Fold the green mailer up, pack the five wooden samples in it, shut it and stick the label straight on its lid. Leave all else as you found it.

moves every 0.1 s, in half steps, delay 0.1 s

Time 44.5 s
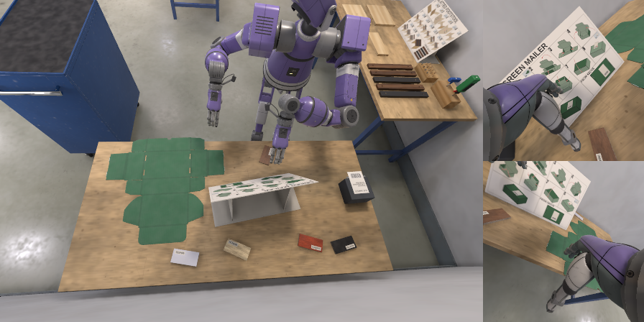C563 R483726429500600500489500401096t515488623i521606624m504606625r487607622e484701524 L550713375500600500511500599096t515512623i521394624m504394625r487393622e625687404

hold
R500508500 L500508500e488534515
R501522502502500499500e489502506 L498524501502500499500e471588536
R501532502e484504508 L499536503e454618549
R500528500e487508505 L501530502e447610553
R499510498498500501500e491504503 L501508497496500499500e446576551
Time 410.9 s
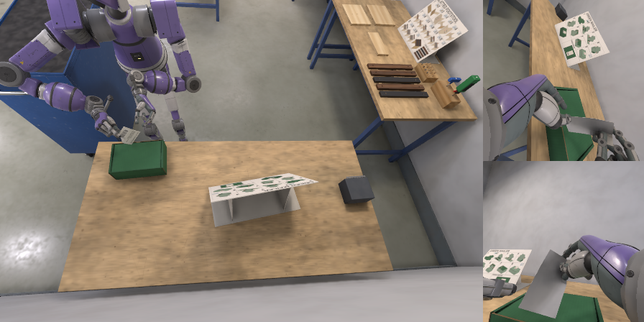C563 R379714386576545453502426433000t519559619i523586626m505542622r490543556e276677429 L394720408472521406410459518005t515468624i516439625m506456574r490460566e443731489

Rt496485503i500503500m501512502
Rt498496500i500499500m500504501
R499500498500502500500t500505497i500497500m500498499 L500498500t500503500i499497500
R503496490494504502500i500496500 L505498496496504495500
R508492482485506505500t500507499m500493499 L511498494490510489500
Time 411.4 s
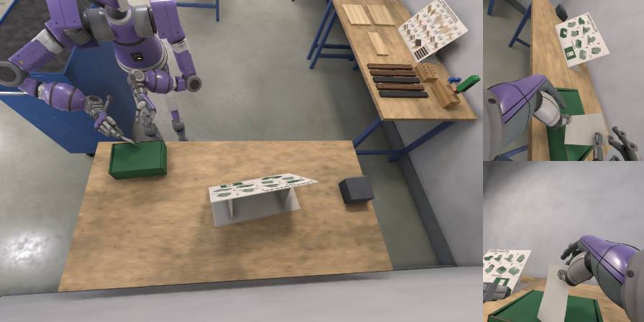C563 R379714386576545452502426433010t517546621i523587626m506555623r490543556e276677429 L395720409472521406410459518006t515468624i516439625m506456574r490460566e443731490

R513490470476510511500t499513499m499487498 L517498489486516484500
R514488461471512513500t499508499m499494499 L521496488484522478500
R515492458469514513500t499500498m500501498e533510473 L523494487483524476500
R512500457467514514500t498494499i500501500m500505499e540512470 L522494486482524475500
R512506457467514514500t497492501i500502500m500506501e538518476 L522496486482522473500
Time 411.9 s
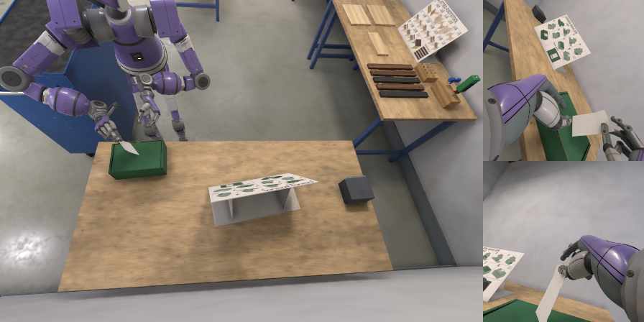C563 R381711377566539436504413451000t519554620i523585626m506549623r490543556e283680424 L399719406460515409409478536009t515470624i515437625m506456574r490460566e458726490

R510512458469514513500t498496501i500501500m500503501 L521496486484522474500
R507516468476512511500t499500499i500499500m500500499 L519494487486522473500
R504520477484508508500t499502499 L520494484487522471500
R502518489492504503500t499502499 L518496485487520471500
R501516496 L515496484487522471500
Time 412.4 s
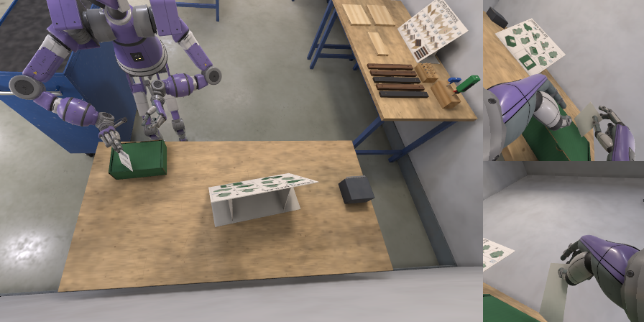C563 R383714367555528421510404473007t517548620i523585626m506554622r490543556e291685419 L404717402446514417417508555009t515470624i515437625m506456574r490460566e473717490

R498510507500500500500 L515494484487522471500
R497508516 L517494483489520470500
R496510523503500501500t499502499 L515494482489520470500e535458492
R497512527504500501500i500499500 L513494483489522470500
R496512525504500501500t500503498m500498499 L510494481491520469500
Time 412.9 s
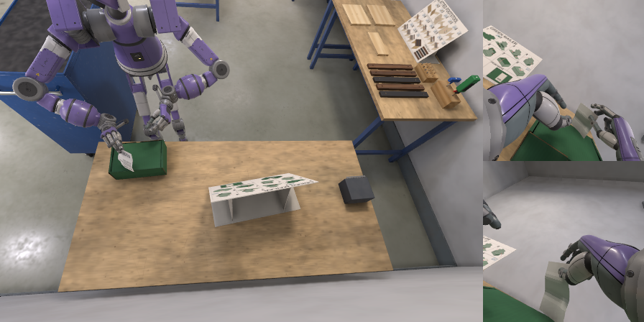C563 R383717369554528421511404473006t517548620i523585626m506554622r490543556e292687420 L407716398435522427436536568009t515470624i515437625m506456574r490460566e484706489

R496514523504500501500t500504498i500498500m500497499 L510496481491520469500
R496518523504500501500 L511494479491520469500
R497518520507500502500t499504499m500497499 L511494479493520469500
R498520518507500502500i500499500e502500499 L509494478492520467500
R497520514507500502500t499504498i500499500e502500499 L507496478492520467500
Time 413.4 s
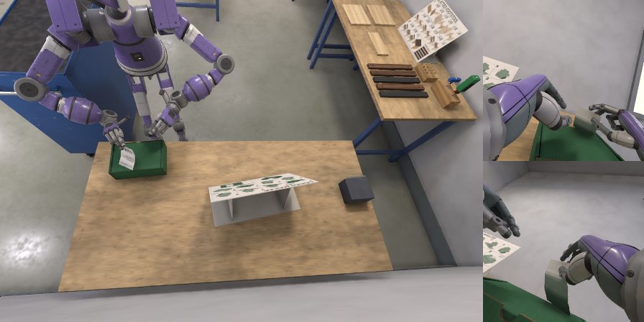C563 R382722375554532422511406469002t518551619i523583626m506553622r490543556e290689422 L410715393431536437463557573009t515470624i515437625m506456574r490460566e489697487

R498516511504500501500i500498500m500497498 L505496479493520469500
R499514509504500501500 L505496479493520469500
R499508504 L505496479495520468500
Rt499507500i500501500m499487499r500501500 L504496477497520467500
Rt499513498i500499500m499486498 L500496477497520469500
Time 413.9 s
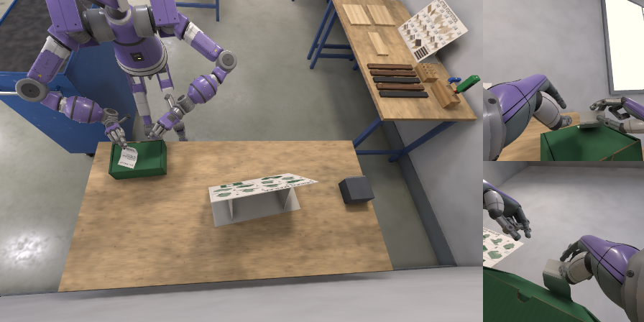C563 R381726378554536424512407464000t518553618i523582626m506552622r490543556e291690422 L411715387433553447497569573009t515470624i515437625m506456574r490460566e492690483

Rt499513496i500498500m500490497 L498496477497522467500
Rt499500499i499500500m501502499 L500498477497520467500
Rt498494503i500505500m501504502r500500499 L500498477499520468500
Rt497491505i500506499 L498498477499520468500e488498472
Rt496480506i501506500m501514504r500499500 L496498476499520467500e486494467
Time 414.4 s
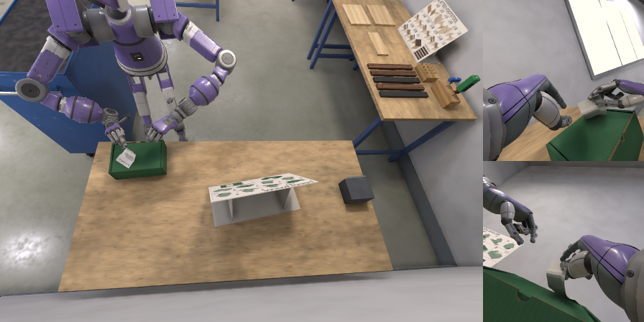C563 R381726378554536424512407464000t520561617i523583626m505543620r490544555e291690422 L412715381443570458531566568009t515470624i515437625m506456574r490460566e491685476

Rt496480504i500505500m501514503r500499502 L496500476501520468500e486486461
Ri500503500r500499503 L495500474503520467500
Rt498496500i500499500m500503500r500499503 L494502477504520469500
R500500500t500506497i500496500m500497498 L492502477504522469500
Rt501514494i500492500m499494497r499500500 L489502476506522470500
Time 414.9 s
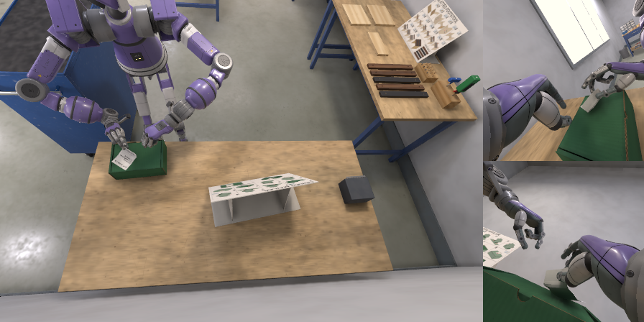C563 R381726378554536424512407464018t516540623i523590626m506557624r490542558e291690422 L411716375460586468562551559009t515470624i515437625m506456574r490460566e487682465

Rt502516493i499491500m499493496r500501499 L489502474508522469500
Rt500511499i500498500m499486498r500501498 L489502474510522469500
Rt499502502m500499500 L488504472513520470500
Rt498494502 L488504472518518472500
Rt498493501i500503500m501506500r500500499 L488504472521516475500
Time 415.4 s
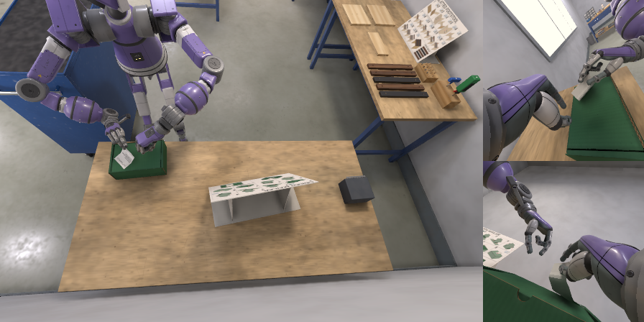C563 R381726378554536424512407464000t519555620i523583626m505547623r490543557e291690422 L409717369480596482585526547009t515470624i515437625m506456574r490460566e476675450

Rt497491501i500503500m501505501 L489504476518510481500
Rt498497500i500501500m500502500 L491504482514506486500
Rt499500500i500499500 L497502491508504493500
Rt499502499m500499500 L499500498i500499500
hold
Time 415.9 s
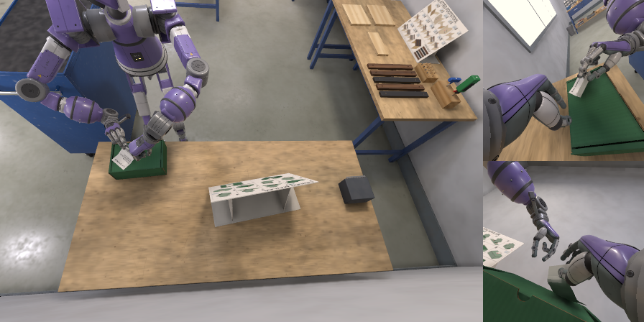C563 R381726378554536424512407464006t517548620i523585626m506553622r490543556e291690422 L407718364495600498591505540009t515470624i515437625m506456574r490460566e462670439

hold
R499500498501492497500
R499500496503484497500
R496498495504476494500
R495498493505470492500
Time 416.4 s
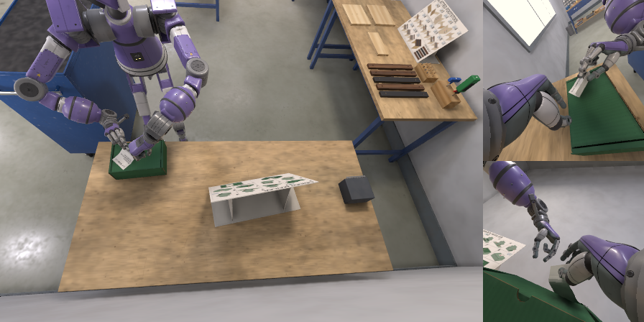C563 R381726378558536427513408464006t517548620i523584626m506553623r490543556e289688422 L407718364495600498592505540009t515471624i516437625m506456574r490460566e462670439

R495498491505466492500
R495500491506464494500
R495500491506466494500e499476492
R495500493505466492500
R497498492505464492500t499503499i500499500m500498499
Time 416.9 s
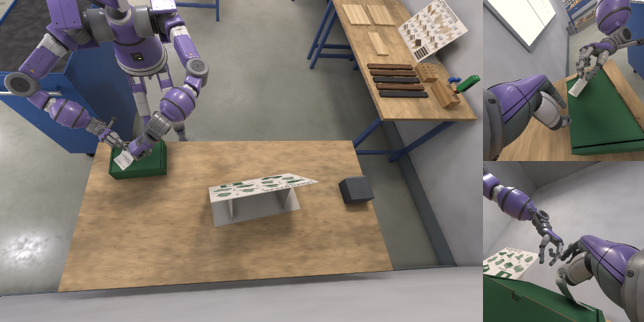C563 R381725377580534450517408464006t517548620i523584626m506553623r490543556e286682422 L407718364495600498592505540009t515471624i516437625m506456574r490460566e462670439

R497500491506464494500
R497500491505466492500
R499500492507468491500i500499500
R500500494506474494500t500506497i500497500m500496498
R500498494503480497500t500507497
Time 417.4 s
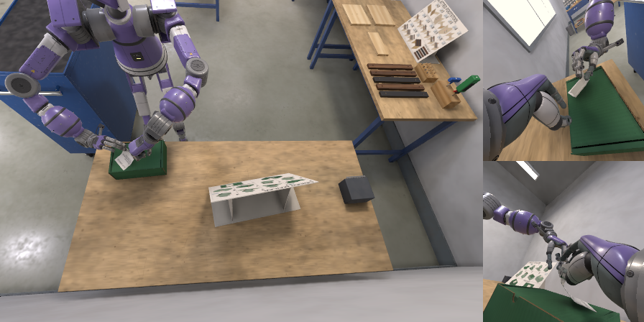C563 R381725376594529481522408466005t517549620i523583626m506553623r490543556e291680418 L407718364495600498592505540009t515471624i516437625m506456574r490460566e462670439

R499498496
Rt499504498i500499500
R499500503502500499500t498496501i500503500m500501500
R500500500
R500500500500500500500
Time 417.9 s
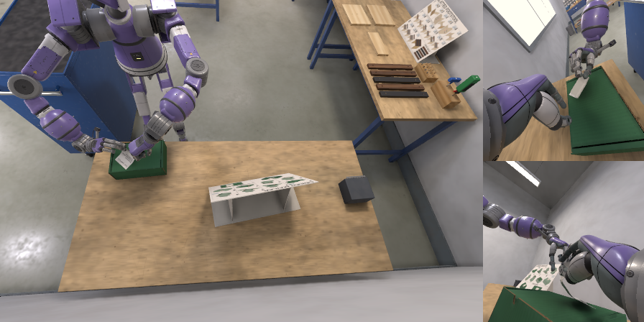C563 R380725376595528490523409466000t519553618i523581626m506552622r490543556e293680416 L407718364495600498592505540009t515471624i516437625m506456574r490460566e462670439

Rt498490504i500499500m498497500
R500500500t497483507i500499500m499495500
Rt496479507m499493499
Rt497483504m499497499
Rt499493501m499501500
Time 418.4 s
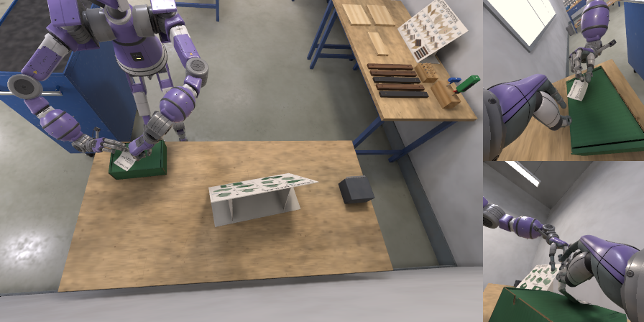C563 R380725376595528490523409466016t515535625i523583626m505548622r490543556e293680416 L407718364495600498592505540009t515471624i516437625m506456574r490460566e462670439

Rt499498500m500503500
Rt499498500m500503500
Rt499495501
Rt499494501
Rt499495500
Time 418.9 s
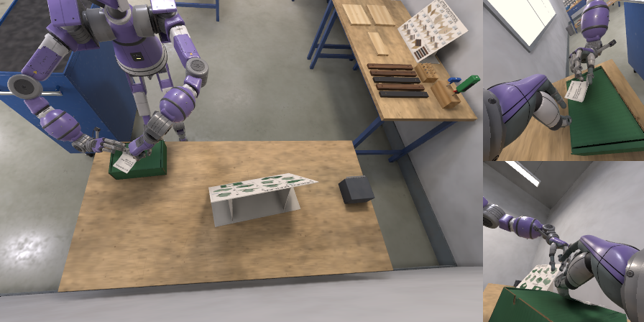C563 R380725376595528490523409466026t513525626i523583626m504550621r490543556e293680416 L407718364495600498592505540009t515471624i516437625m506456574r490460566e462670439

Rt499496500
Rt499495500
Rt499495500
Rt499495500
Rt499495500
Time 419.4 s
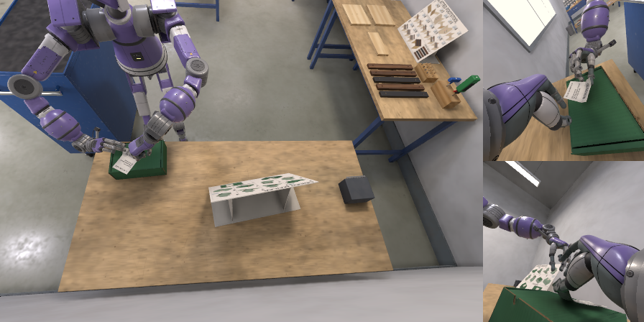C563 R381725376595528490523409466034t512517627i523583626m504550621r490543556e293680416 L407718364495600498592505540009t515471624i516437625m506456574r490460566e462670439

Rt499495500
Rt499495500
Rt499495500
Rt499495499
Rt500495499
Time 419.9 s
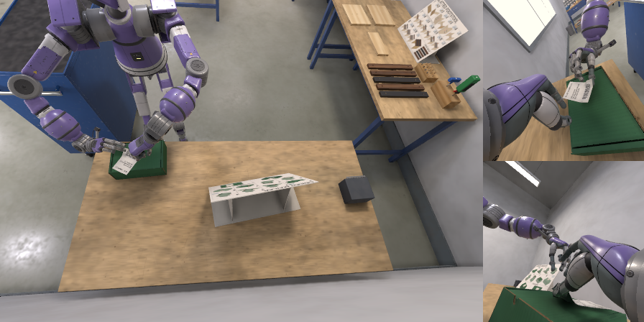C563 R380725376595528490523409466042t511509627i523583626m504550621r490543556e293680416 L407718364495600498592505540009t515471624i516437625m506456574r490460566e462670439

Rt499495499
Rt499495499
Rt499495499
Rt499495499
R498504501t499494499
